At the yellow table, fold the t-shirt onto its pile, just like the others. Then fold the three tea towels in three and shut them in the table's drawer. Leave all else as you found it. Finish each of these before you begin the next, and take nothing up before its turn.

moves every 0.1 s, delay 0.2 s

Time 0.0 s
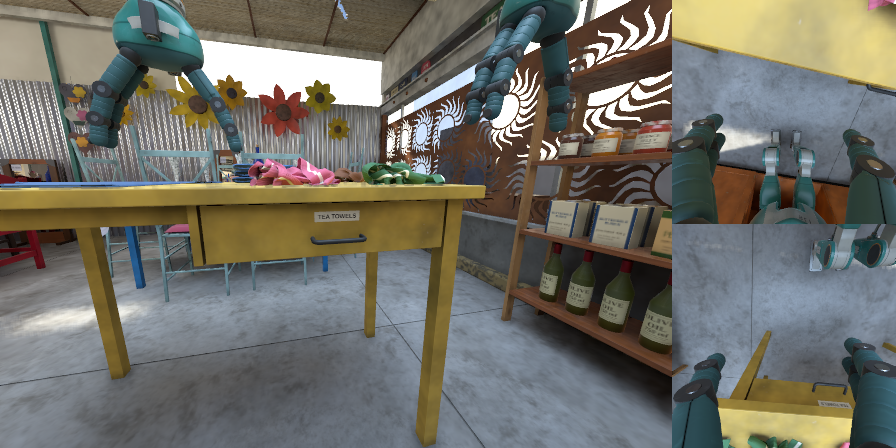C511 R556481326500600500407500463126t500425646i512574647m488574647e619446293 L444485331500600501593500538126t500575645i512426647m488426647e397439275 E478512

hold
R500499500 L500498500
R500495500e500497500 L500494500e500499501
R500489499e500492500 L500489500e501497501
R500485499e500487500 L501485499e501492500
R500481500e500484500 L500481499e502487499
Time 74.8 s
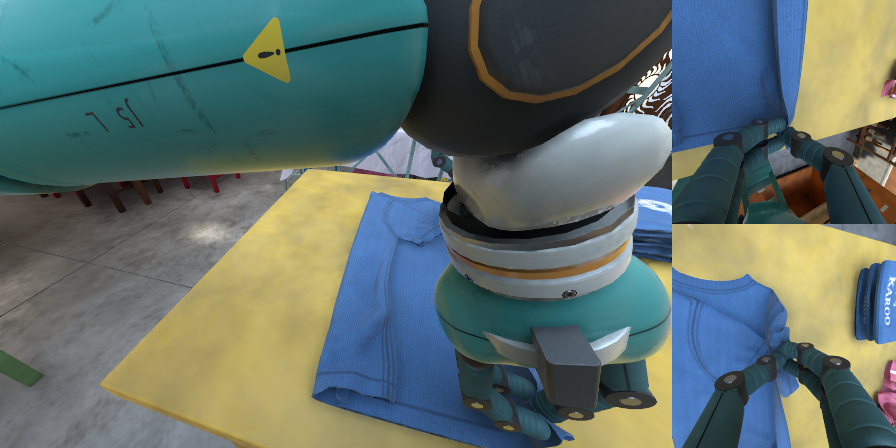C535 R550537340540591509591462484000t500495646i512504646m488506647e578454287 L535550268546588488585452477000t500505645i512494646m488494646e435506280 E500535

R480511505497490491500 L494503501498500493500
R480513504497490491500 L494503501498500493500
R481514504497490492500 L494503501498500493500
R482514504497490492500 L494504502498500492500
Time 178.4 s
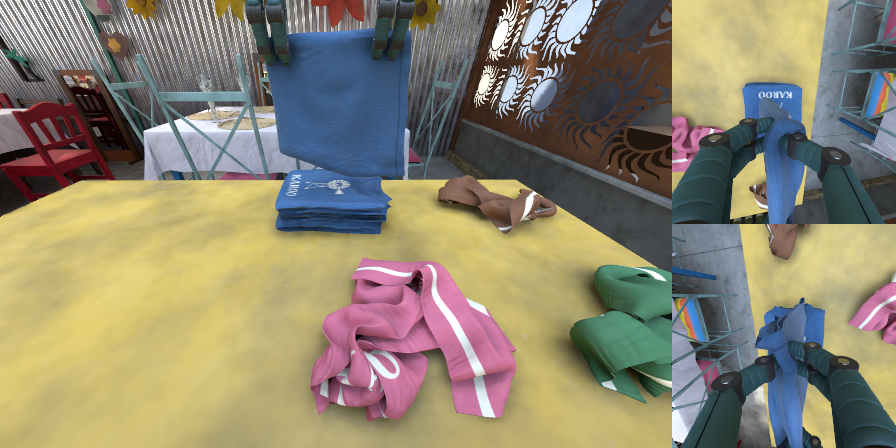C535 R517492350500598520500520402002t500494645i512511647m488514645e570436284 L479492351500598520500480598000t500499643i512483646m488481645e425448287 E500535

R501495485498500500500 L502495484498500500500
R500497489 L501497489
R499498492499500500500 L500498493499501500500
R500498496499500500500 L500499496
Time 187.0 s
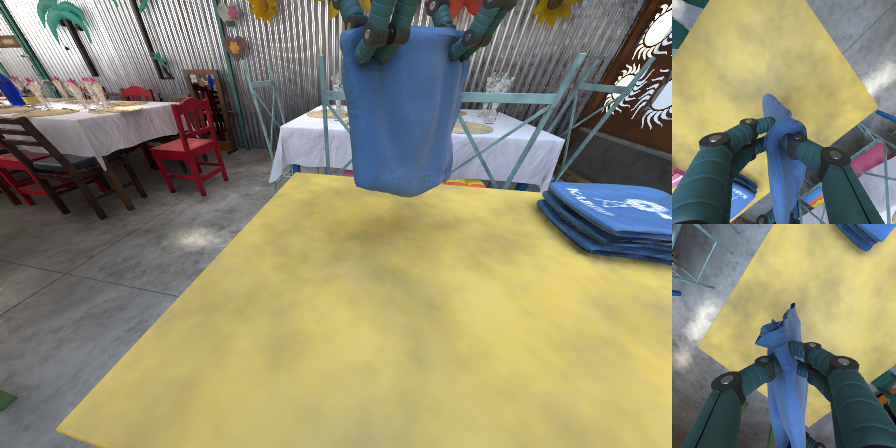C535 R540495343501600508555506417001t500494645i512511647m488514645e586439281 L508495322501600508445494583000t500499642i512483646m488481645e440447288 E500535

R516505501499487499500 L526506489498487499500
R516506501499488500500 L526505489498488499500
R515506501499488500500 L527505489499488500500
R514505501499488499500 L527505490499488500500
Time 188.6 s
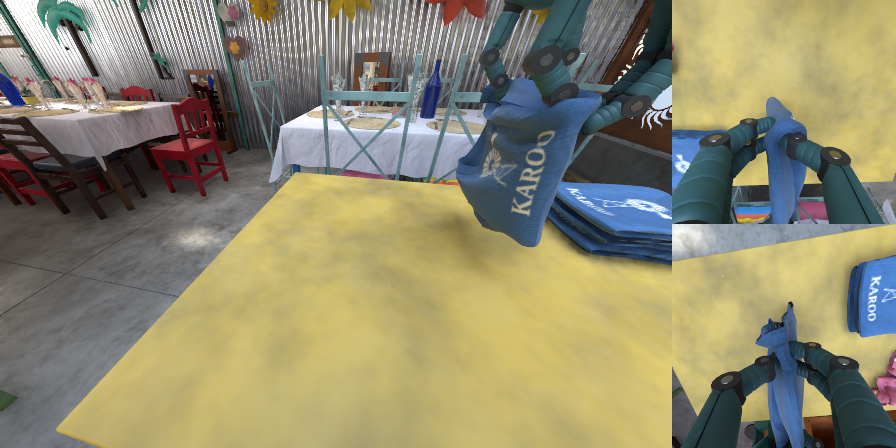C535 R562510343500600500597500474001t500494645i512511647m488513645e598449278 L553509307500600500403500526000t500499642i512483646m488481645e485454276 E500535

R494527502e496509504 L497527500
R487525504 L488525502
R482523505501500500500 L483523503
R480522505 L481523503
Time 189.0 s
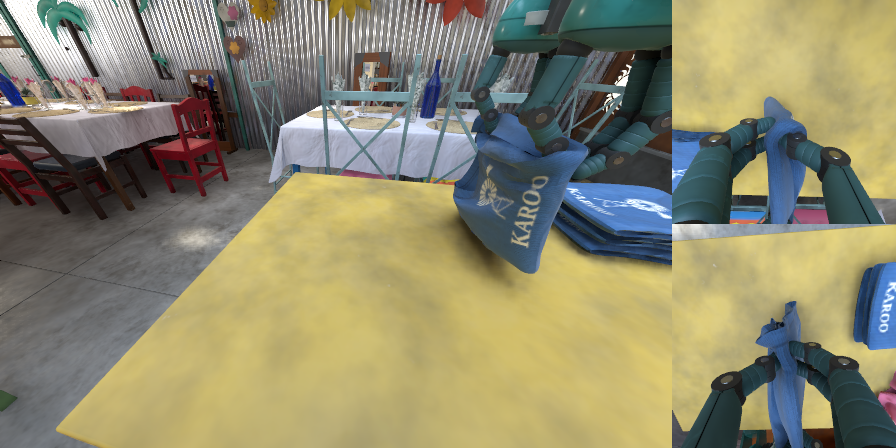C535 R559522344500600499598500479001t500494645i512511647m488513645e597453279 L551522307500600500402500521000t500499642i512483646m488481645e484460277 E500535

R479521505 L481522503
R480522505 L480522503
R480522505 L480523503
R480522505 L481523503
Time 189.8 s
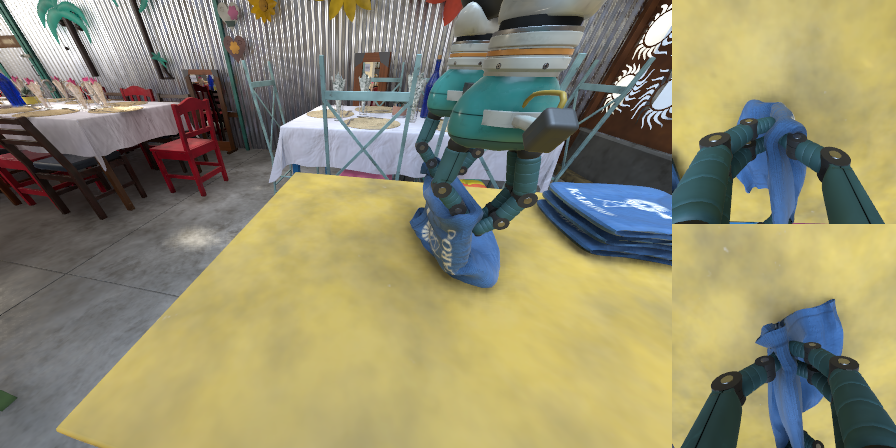C535 R543541347500600500598500479001t500494645i512511647m488513645e584464286 L535541311500600500402500521000t500499642i512483646m488481645e467469285 E500535

R479521505 L480522503
R478520505 L479521503
R478520505 L478521504
R479519505 L478519504
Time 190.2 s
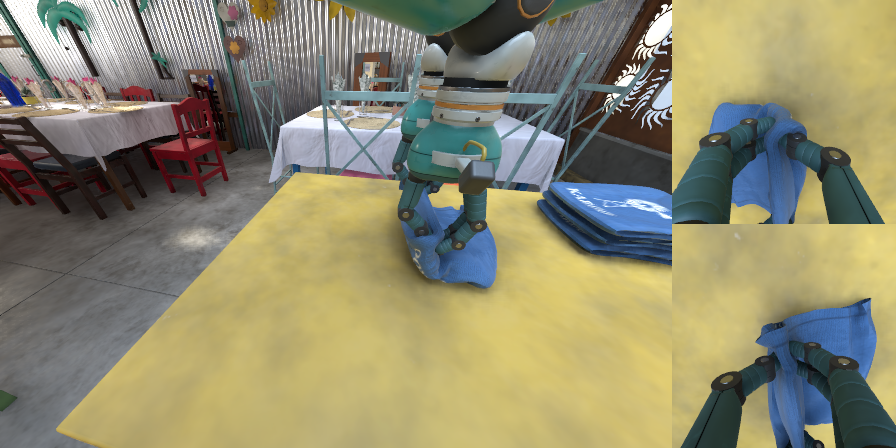C535 R534550349500600500598500479001t500494645i512511647m488513645e575471288 L527550313500600500402500521000t500499642i512483646m488481645e460474287 E500535

R481516504 L480517503
R484513504500500500500 L483514502
R489509503 L488510501
R492507502 L491507501
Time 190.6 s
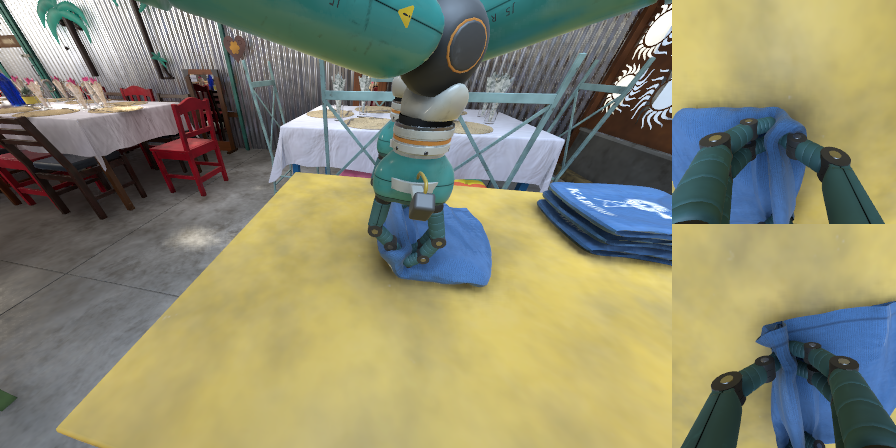C535 R527557351500600500598500479001t500494645i512511647m488513645e564476289 L519556314500600500402500521000t500499642i512483646m488481645e453477288 E500535

R496503502
L497503499
hold
hold
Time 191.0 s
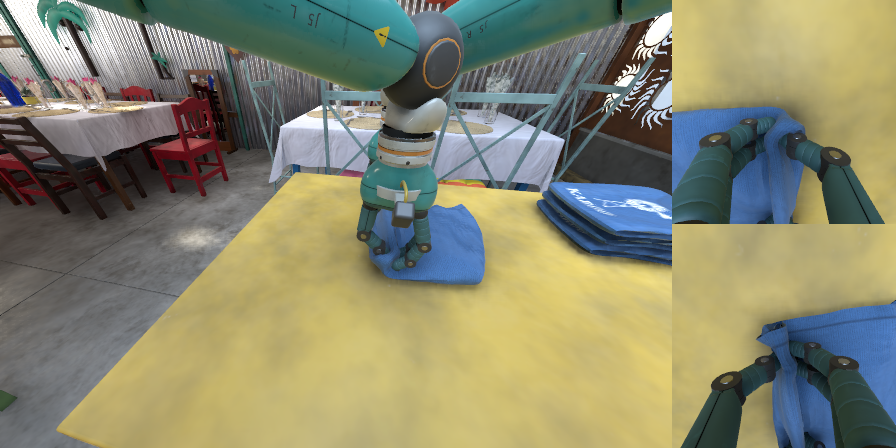C535 R525558351500600500598500479001t500494645i512511647m488513645e561478289 L518557315500600500402500521000t500499642i512483646m488481645e451478288 E500535

hold
hold
R500500500
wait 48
R500503501
R499506501 L498502500
hold
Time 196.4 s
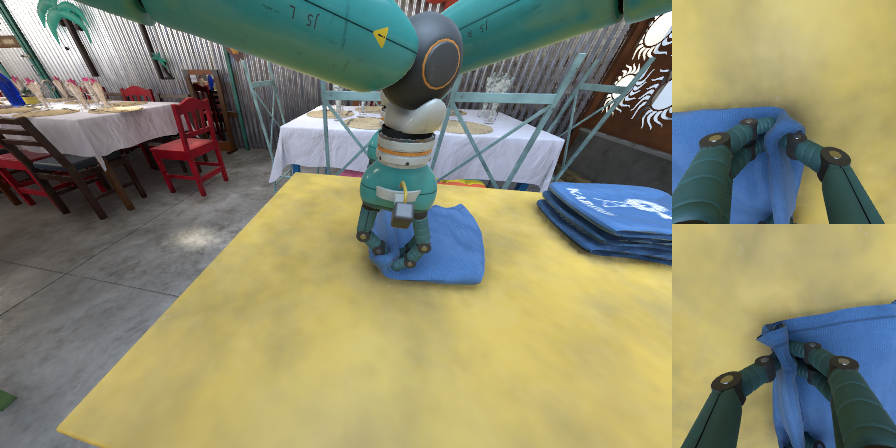C535 R525558351500600500598500479001t500494645i512511647m488513645e561478289 L518557315500600500402500521000t500499642i512483646m488481645e451478288 E500535

hold
hold
hold
hold
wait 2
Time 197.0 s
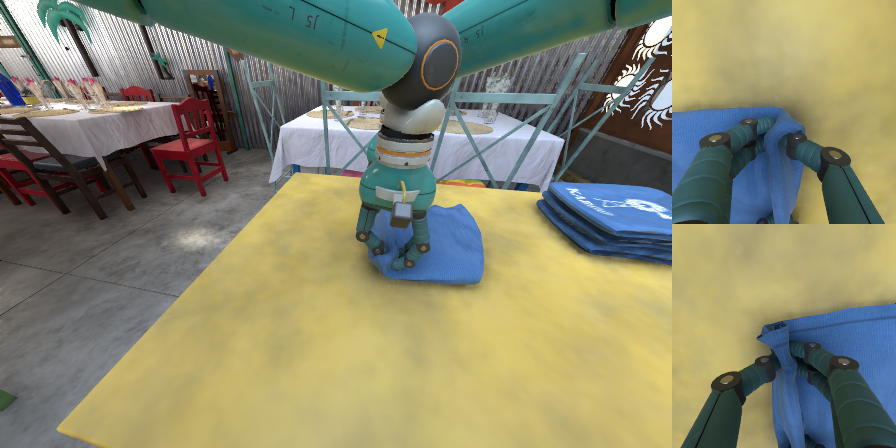C535 R525559351500600500598500479001t500494645i512511647m488513645e560479289 L517557315500600500402500521000t500499642i512483646m488481645e451478289 E500535

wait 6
R499502501 L497502499
R497502501t500514492i500487494m500493497 L496502500t500492495i500511496m500510497
R496502501t500492499i500506499m500507501 L495503500t500515502i500497500m500497500
R496502501t500477501i500520500m500518502 L495503500t500532503i500485501m500487501
R497502501t500474501i500522500m500519502 L495502500t500531502i500482501m500485501
R497502500t500477500i500521500m500518501 L496501500t500528500i500483501m500485501
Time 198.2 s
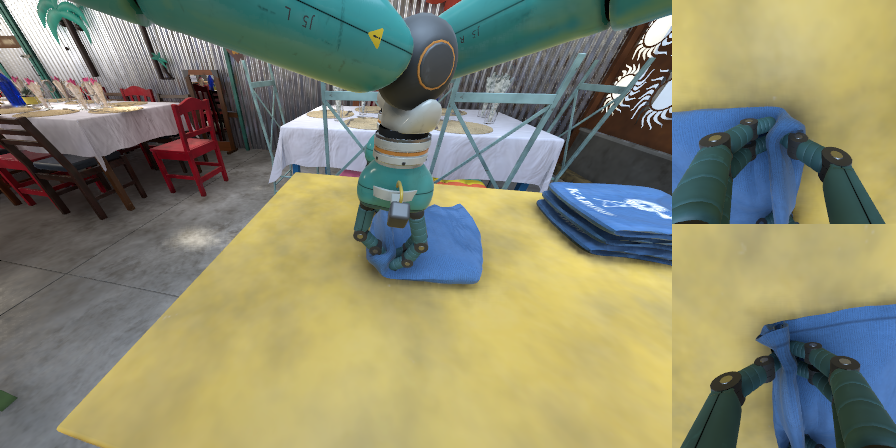C535 R524559352500600500598500479016t500485645i512517646m488519645e558479289 L516558315500600500402500521017t500513644i512480646m488478645e450478289 E500535

R498502500t500490500i500515499m500515501 L496501501i500488500m500489501
R498502500t500497500i500510499m500512500 L496502501t500505500i500492500m500492501
R498502500t500501500i500504499 L497502501t500497501i500495500
R498502500i500496501m500506501 L497501501
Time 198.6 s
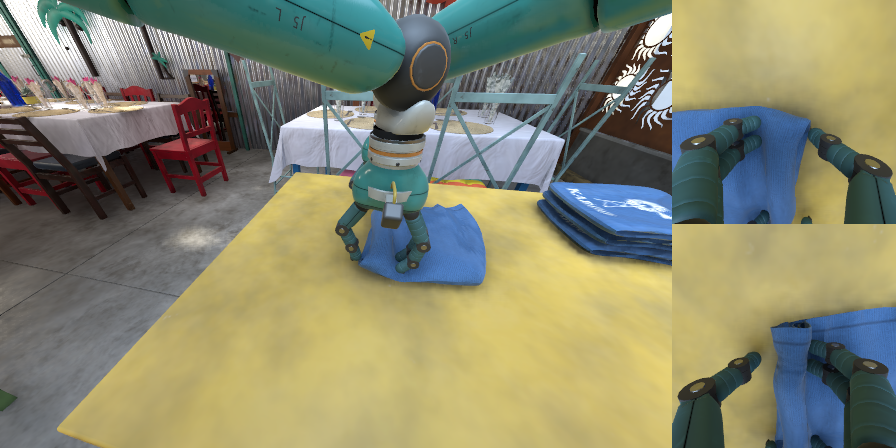C535 R523559352500600500598500479053t500465645i512537646m488534646e557479289 L515558315500600500402500521057t500539645i512464646m488465646e448478289 E500535

R497502500i500494501 L497501500i500499500
R497502500i500494501m500502501 L497502500i500501500m500499500
R497502500i500495500m500500501 L497502501t500499500i500502501m500501501
R497503500i500496500m500499501 L496502501i500503501m500502501
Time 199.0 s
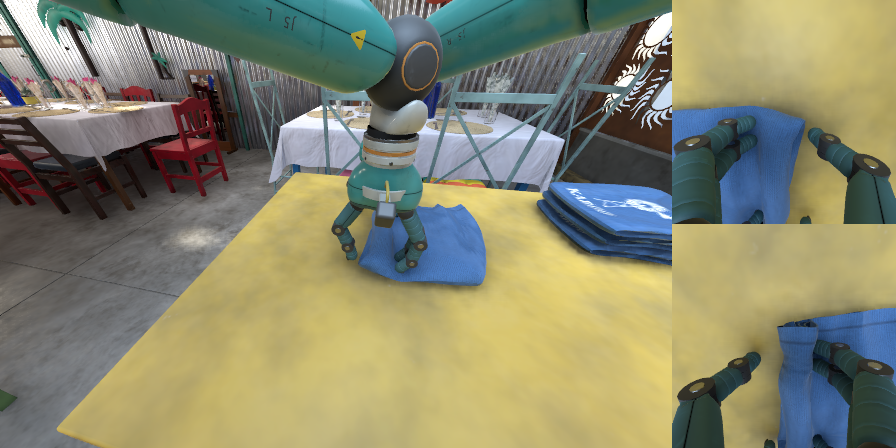C535 R521559352500600500598500479054t500466645i512536647m488539646e555480289 L513558316500600500402500521056t500535646i512461646m488462647e447478289 E500535

R496503500i500496500m500498501 L496502501i500504500m500504500
R496503500m500496501 L495502501i500505500m500505500
Rm500495500 Lm500505500
Rm500495500 L498502501i500504500m500505500
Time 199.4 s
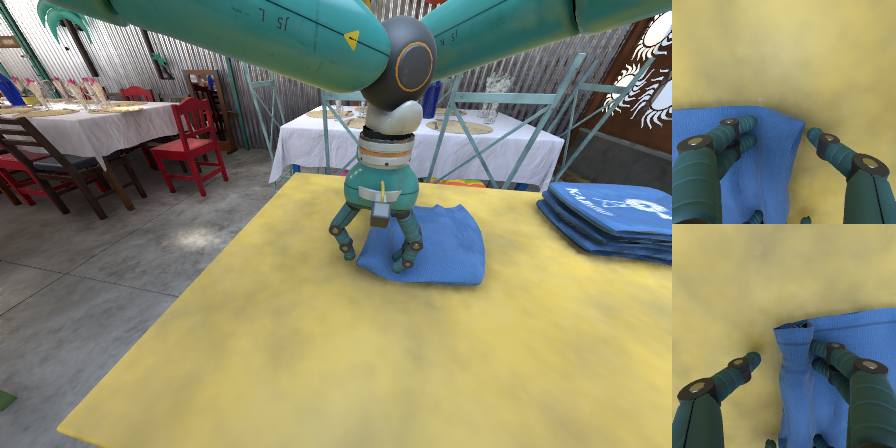C535 R520559353501600500598499479053t500466645i512533647m488538647e553480289 L512558316500600500402500521054t500534646i512464647m488463647e446478289 E500535

Rm500495500
Rm500495500 Li500503500m500504500
Rm500495500 Li500502499
Li500502499m500503500
Rm500496500
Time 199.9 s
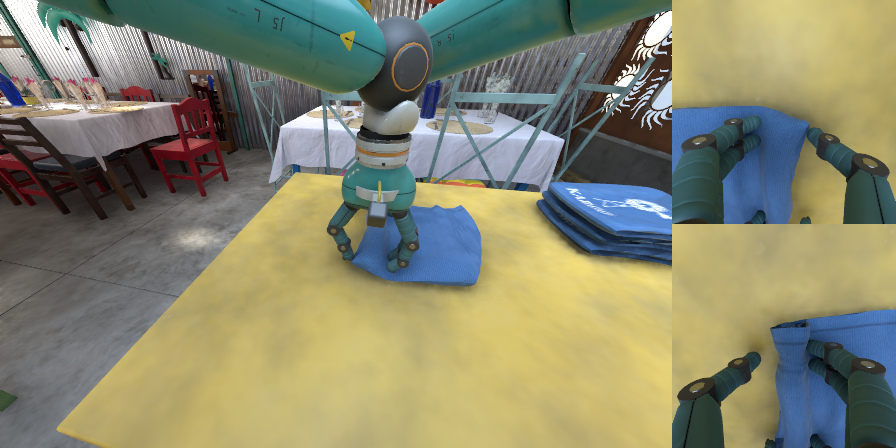C535 R520559353501600500598499479049t500466645i512531647m488533647e552480289 L512558316500600500402500521050t500534646i512468646m488467647e446478289 E500535

Ri500500499
hold
Ri500501500 Li500499500
Ri500502500
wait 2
Ri500502501 Li500499501
hold
Lm500501500
R499500500t500505500i500495500m500494500 L499499501t500495500i500505500m500506500
R499494500500501501500m500495500 L499494501m500505500
R499485499t500505500i500495500m500495500 L498486501500501500500t500495500i500505500m500505500
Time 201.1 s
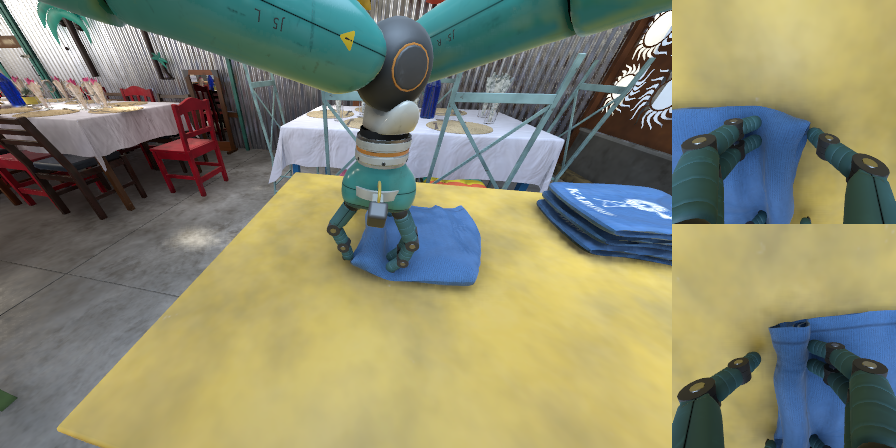C535 R520558353501600500598499479048t500467645i512533647m488532647e553480289 L512558316500600500402500521048t500533646i512468647m488468647e446478289 E500535

R501475499500502501500t500502500i500498500m500498500 L499477501500502500500t500495499i500504499m500504499
R502471499500503500500t500509498i500493499m500493499 L498473502500504500500t500485496i500511497m500511497
R504473499500506500500t500503500i500497500m500498500 L498475503500507500500t500479493i500516496m500516496
R506479498500511500500t500509498i500492498m500492498 L497481505500510500500t500503501i500498501m500498501
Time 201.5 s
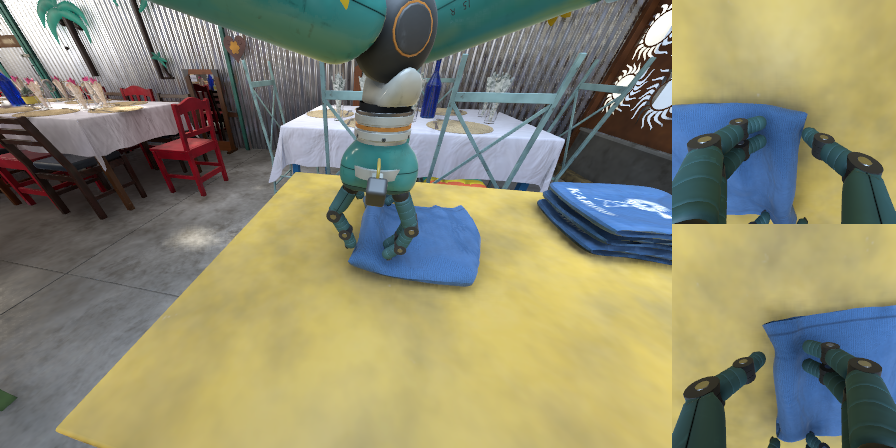C535 R520549353500600501597500476037t500473645i512527647m488527646e558473290 L511549316500600500403500524032t500524644i512476646m488476646e444472290 E500535

R511486498500515501500t500497501i500501500m500501500 L497487508500514500500
R516492498501517501500 L497492510499517500500
R521494498501518500500m500504501 L496493513500518500500
R524494498501518500500 L497494515500518500500i500499500
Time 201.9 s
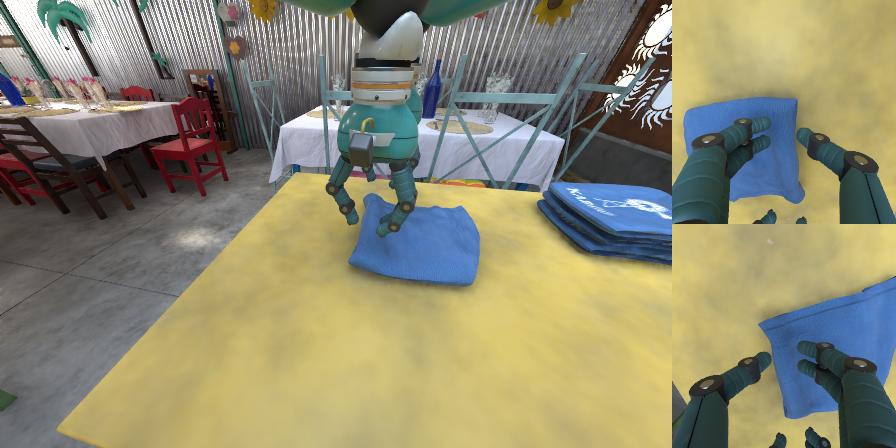C535 R526542352500600503589502454033t500474645i512525646m488524646e566468290 L510542320500600500411500546035t500526645i512475646m488475646e443469290 E500535

R526495497501518501500 L497496517500518500500
R527497497501518501500 L497497518500518500500
R527498497501517500500 L497497519500518500500
R526497497501517500500 L498497519500518500500
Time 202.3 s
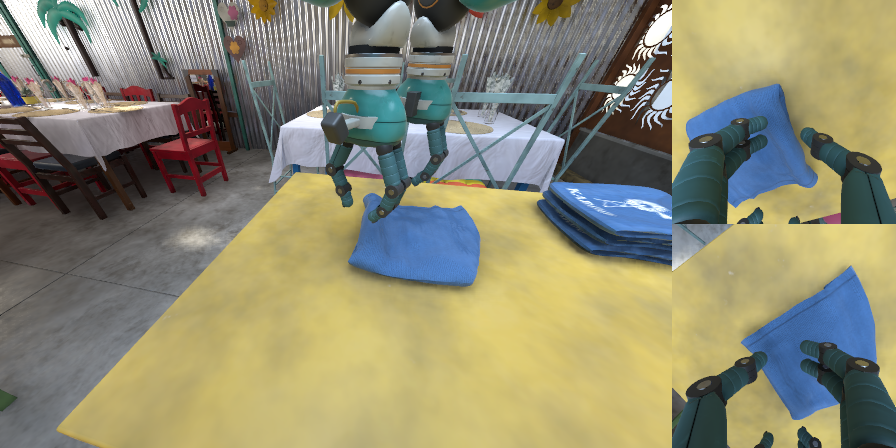C535 R536540351500600505575503434036t500473645i512526646m488526646e577465288 L508540327500600500425500566036t500527645i512474646m488474647e444469290 E500535

R524498496501518500500 L499498518500518500500
R522498496502518500500 L500498516501518500500
R519499497502518501500 L501499515503518501500
R517499496501517502500e514492494 L503499514504518501500
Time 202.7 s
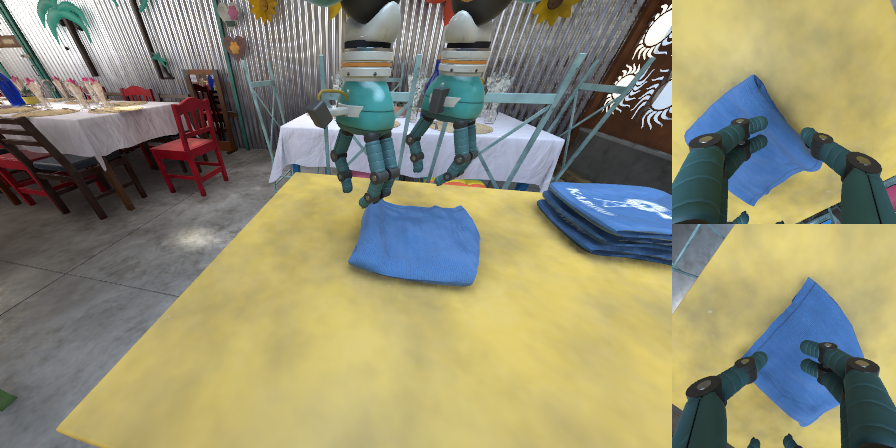C535 R546539349501600507555505416036t500473645i512526646m488526646e586462285 L508539335500600500445500584036t500527645i512474646m488474647e449469290 E500535

R516499495501517502500e514492494 L504499514503517500500
R515497496502517501500 L506499514503517500500
R516500495502517501500 L507499513504518501500
R515499495502518502500 L509499513505518501500
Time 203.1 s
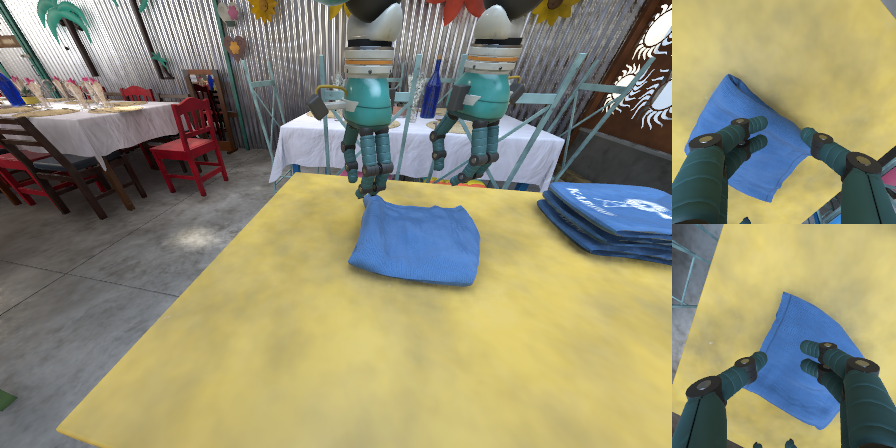C535 R554538347502599510528509404036t500473645i512526646m488526646e593459282 L510538341500600505472495596036t500527645i512474646m488474647e454469289 E500535

R514499494501518502500 L510499514504518500500
R513500493501517501500 L511500513503517500500
R512500494502516501500 L512500512504516500500
R510500495502514501500 L511500510503514500500
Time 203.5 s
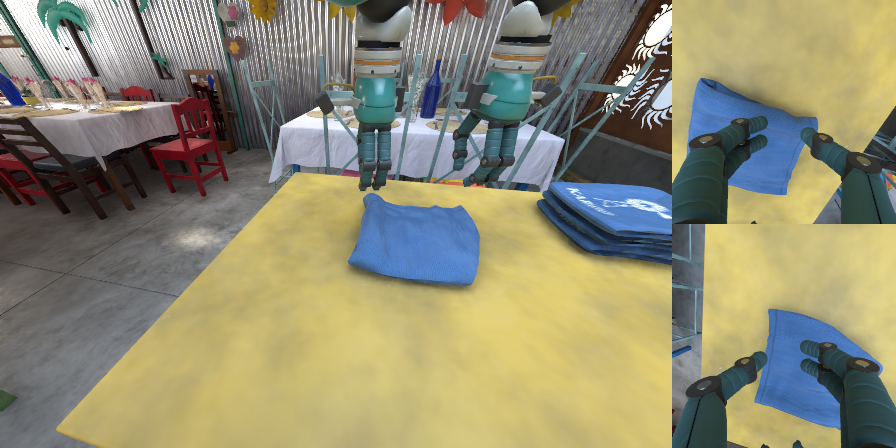C535 R560538344502599513502512401036t500473645i512526646m488526646e599457279 L514537347502599511498489599036t500527645i512474646m488474647e462470287 E500535

R507500496501511501500 L508500508502511500500
R505500497500507501500 L505500505502507500500
hold
L501500501
